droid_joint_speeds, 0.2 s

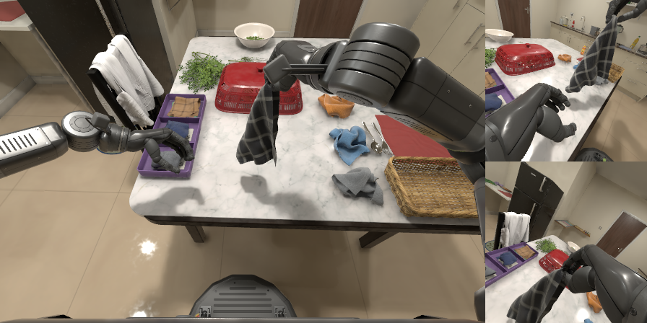R joints 76 39 -56 129 41 -85 67, 466 -62 377, 35 24 -90, 90 19 40, 0, tips 16 49 120, 22 59 125, 4 55 124, -13 53 122, -28 55 109. L joints 77 65 -95 102 140 -38 -13, 408 157 193, -41 -65 -64, -84 53 0, 36, tips 15 -21 124, 21 -72 126, 4 -72 125, -13 -72 122, -27 -75 109. Torso joints 318. Base. Head 0 52. Camera 79 1 640, 60 0 -80, 0 -100 0

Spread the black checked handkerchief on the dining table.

[0.00, 0.00, 0.00, 0.00, 0.00, 0.00, 0.00, 1.00, 0.000, 0.000, 0.000, 0.000, 0.000, 0.000, 0.000, 0.000, 0.000, 0.000, 0.000, 0.000, 0.000, 0.000, 0.000, 0.00, 0.00, 0.00, 0.00, 0.00, 0.00, 0.00, 0.63, 0.000, 0.000, 0.000, 0.000, 0.000, 0.000, 0.000, 0.000, 0.000, 0.000, 0.000, 0.000, 0.000, 0.000, 0.000, 0.000, 0.000, 0.000, 0.00, 0.00, 0.00]
